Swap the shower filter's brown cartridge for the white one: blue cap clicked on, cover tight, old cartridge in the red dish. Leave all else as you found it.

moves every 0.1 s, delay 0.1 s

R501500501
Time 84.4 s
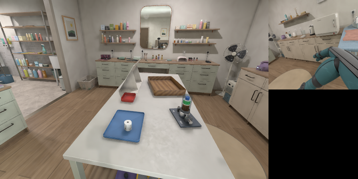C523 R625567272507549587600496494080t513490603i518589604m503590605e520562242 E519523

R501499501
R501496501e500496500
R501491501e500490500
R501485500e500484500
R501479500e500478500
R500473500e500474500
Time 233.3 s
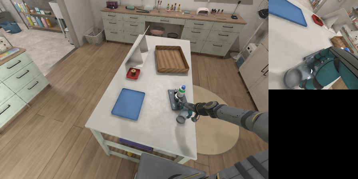C548 R581664349500600500464500593051t513507605i518571605m503571605e590565267 E516548

R501471500500499500500
R500455500500498500500
R500443500500497500500
R500436501500497500500
R500434503500497500500
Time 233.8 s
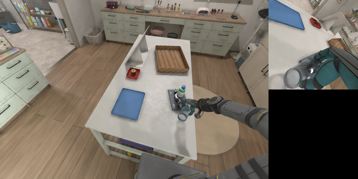C548 R581652348500600500463500593051t513507605i518571605m503571605e585559262 E516548

R501434507500497500500
R502437516500496500500
R503442526500496500500
R505452540500496501500
R507463551500496501500
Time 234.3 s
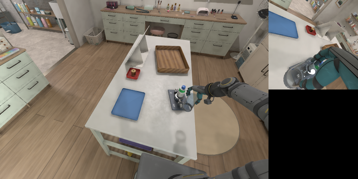C548 R582627353501600500459500591051t513507605i518571605m503571605e575553259 E516548

R509477559
R510488564500497500500
R509497566
R509503565500498499500
R508510559500498499500
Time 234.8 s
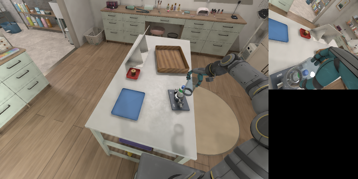C548 R585617374499600500454500589051t513507605i518571605m503571605e582563277 E516548

R507514549500497499500
R504513532
R502509517
hold
hold
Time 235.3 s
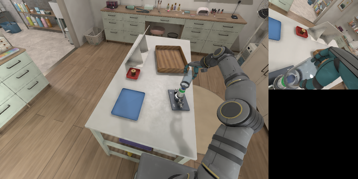C548 R587621392500600499451501587051t513507605i518571605m503571605e580580296 E516548

R501500501
hold
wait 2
R500502500500500499500
R500505500499500498500
R500512500499498498500
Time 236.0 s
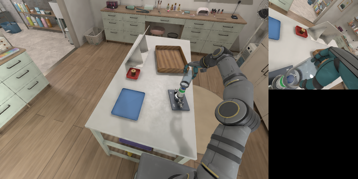C548 R587622392500600499451501587051t513507605i518571605m503571605e580581296 E516548

R500520499499495499500
R500528499500493500500
R500535499500491500500
R500539500500490500500
R500541500500489500500
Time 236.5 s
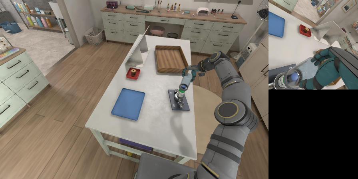C548 R587630392502600499446502584051t513507605i518571605m503571605e581584297 E516548

R500538500500490500500
R500534499500491500500
R500527499500493500500
R500520499500495500500
R500514500
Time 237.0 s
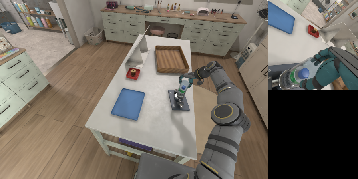C548 R587644392502600499436502576051t513507605i518571605m503571605e583592300 E516548

R500511500
R500507500
hold
hold
hold
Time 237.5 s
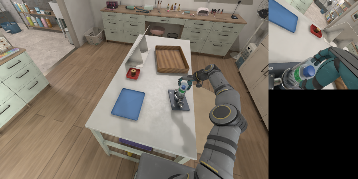C548 R587649392502600499434502575052t513506605i518570605m503571605e583594301 E516548

R500500501500512500500
R500500501500525500500
R500500501500541500500
R500501501500552500500t501524497i499488499m501495499
R500501501500560500500
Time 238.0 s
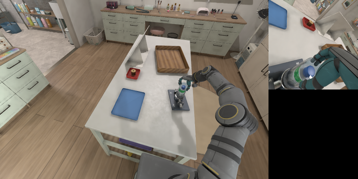C548 R586649393502600498456503590052t513505605i518570605m503570605e584587298 E516548

R501502500500565500500
R501501500500567500500
R502501500501567500500t504524497m501494499
R503500501501567500500
R503499501501568499500
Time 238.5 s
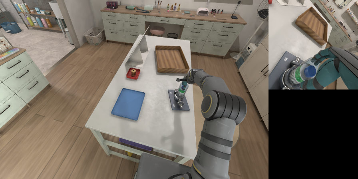C548 R587649393499600496539504592052t511507604i518571605m504572605e565572298 E516548

R502499501501568498500
R502499501501567498500
R501499501501562498500
R501499501500555498500t502518499i499490500m500495500
R500500500500538499500t501506500i500497500m500499500
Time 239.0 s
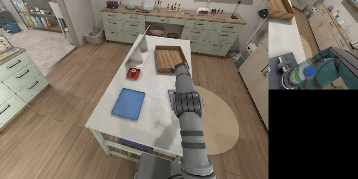C548 R588649393497600499595503530052t512506605i517570605m504571605e546583308 E516548

R500500499500522499500t501500500i500501500m500501500
Rt502499500i500502500m500502500
Rt502499500i500502500m500502500
Rt501498500i500502500m501502500
Rt501498500i500503500m501503500
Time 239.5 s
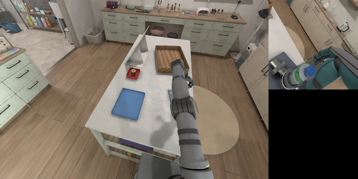C548 R587649393498600500600502504056t512504605i518573605m504574605e548595312 E516548

Rt500498500m500502500
Rm500501500
Rm499500500
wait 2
Rt500501500
R501499500500498500500t500498500i500503500m500503500
R501499500500485500500
R501499500501471500500
R500499499501454500500e495443477
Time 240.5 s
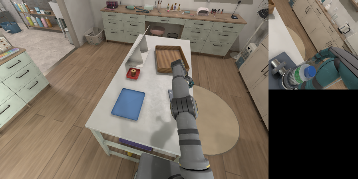C548 R588649393498600499599502511064t513501605i518578605m504578605e548594311 E516548

R499500498501441500500
R498501498501431500500
R497501498502426500500
R498500499502424500500
R499497500503424500500
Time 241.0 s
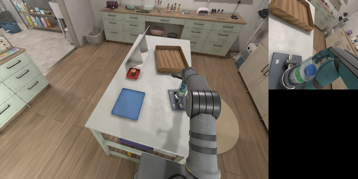C548 R587651392498600497559504581065t513501605i518578605m504579605e553574302 E516548

R500494501503424500500
R502491502504424501500m500499500
R504490502504427502500t500502500i500499500
R506491501504432503500t500510500i500494500m500496500
R507495498503448503500t500503500i500498500m500499500
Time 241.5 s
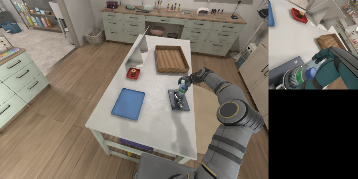C548 R585650393502600497463503593065t513501605i518578605m504578605e581581296 E516548

R506499497502468502500t499512500i500494500m500496500
Rt498501500i500501500m500500501
R502501498500494501500i500500499m500499500
Ri500496500m500495500
Rm500495500
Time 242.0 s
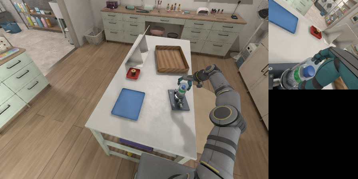C548 R587649393501600500432500573059t514503605i518574605m504575605e584595301 E516548

R501500499i500494500m500495500
Ri500499500m500495500
Rm500498500
Rt500509500i500495500m500498499
Rt500518499i500489499m500495499
Rt501524498i500485498m500492498
Rt501522498m500492499
Rt501523498i499483498m500490499
R500499500500511500500
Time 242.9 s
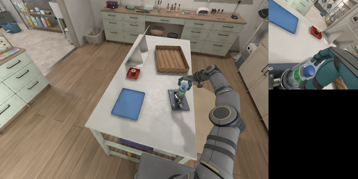C548 R587649392500600500432500573052t513505605i518570605m503570605e584596301 E516548

R500499500500527500500
R500500500500545500500
R500501500500559500500
R500502499500569500500
R501502498500573500500
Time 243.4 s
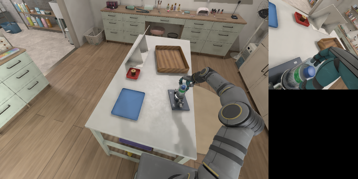C548 R586649393501600499473501596051t512504605i518568605m503569605e583584296 E516548

R502502498501576500500
R503500498501576500500t505524497i500485498
R502499499501577499500t504523497
R502499500501577498500
R500499501500574497500
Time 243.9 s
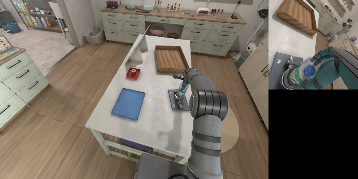C548 R588650393497600499567503574051t513506605i519570605m503570605e555572301 E516548

R500499501500567497500
R498499500500555497500t499515499i499491499m500496499
R497499499500535498500t501504500i501500500m500501500
Rt502501500i500503500m500502500
R498499499499507500500t503500500i500503500m500502500
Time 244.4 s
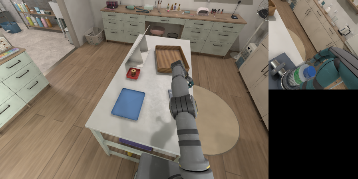C548 R588649393500600501600500507053t511503604i519569605m503570605e546591311 E516548

Rt502499500i500503500m500502500
Rt501498500i500503500m500502500
Rt501497500m500503500
Rt501499500m500502500
Ri500502500m500503500
Rt499501500
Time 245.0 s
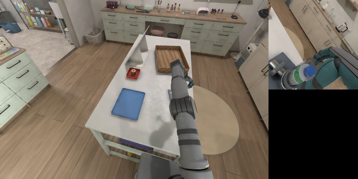C548 R588649393500600500600500504061t514501604i519575605m503575605e547595312 E516548

Ri499501500m500501500
Rt499501500
hold
Rt500501500
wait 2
R501500500500484500500t500498500i500503500m500503500
R500500500500468500500
R500499499500449500500i500503500
R499500498500437500500e513440470
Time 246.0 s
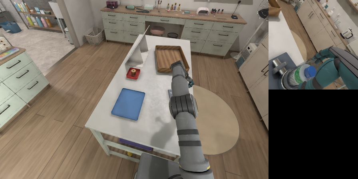C548 R588649393500600499597500522064t513501604i518578605m503578605e545590310 E516548

R499501498500429501500
R498501498501425501500
R497499499501424501500
R498496500502424500500
R500493501503424500500
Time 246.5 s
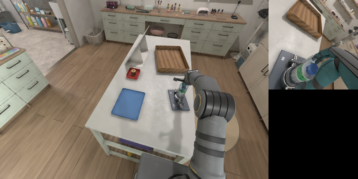C548 R586652392499600496538504592065t513501604i518578605m503579605e559572300 E516548

R503490502504424501500t500502500i500499500m500499500
R505489502504428503500t500506501i500498501
R507491501504434503500t500502500i500499500
R507495499503452503500i500498500m500498500
R506498498502471503500
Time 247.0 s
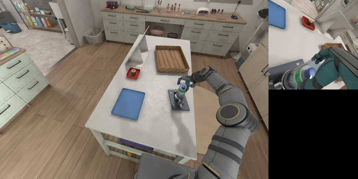C548 R586650393502600499446502584064t515501604i518577606m503578605e584587297 E516548

Rt497502500
Rt498502500m500499500
Ri500496500m500495500
Rt500501500
Ri500496500m500495500
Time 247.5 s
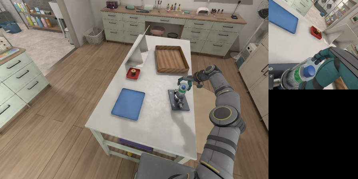C548 R587649392500600500432500573059t512503604i518574606m503574605e584596301 E516548

Ri500496500m500495500
Ri500496500m500495500
Rt500504501i500499500m500499500
Rt501513500i500495500m500497499
Rt501521499i500490499m500495499
Rt501524497i500486498m501492498
hold
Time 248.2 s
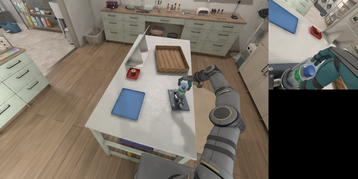C548 R587650392500600500432500573052t513506605i518571605m503571605e584596301 E516548

Rt501523497i499485498m501490498
R500499500500501500500
R500499500500514500500
R500499500500532500500
R500500500500551499500
R500501500500564499500
R500502499500571500500
